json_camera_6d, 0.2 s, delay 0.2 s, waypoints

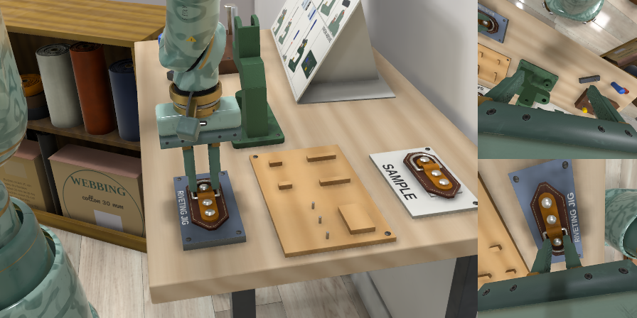R -51 31 858, 4 85 53, -98 12 -13, 21. L -118 -274 963, 4 85 52, -42 -46 78, 110. Camera 499, -4 -85 -52
{"right": {"position": [-0.051, 0.031, 0.858], "rotation": [0.172, 0.513, -0.841, -0.984, 0.123, -0.126], "gripper": 0.021}, "left": {"position": [-0.118, -0.274, 0.963], "rotation": [-0.908, 0.249, -0.337, -0.418, -0.461, 0.783], "gripper": 0.110}}

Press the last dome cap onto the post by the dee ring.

{"right": {"position": [-0.053, -0.011, 0.832], "rotation": [0.169, 0.516, -0.840, -0.985, 0.121, -0.124], "gripper": 0.075}, "left": {"position": [-0.118, -0.274, 0.964], "rotation": [-0.908, 0.250, -0.337, -0.418, -0.461, 0.783], "gripper": 0.110}}
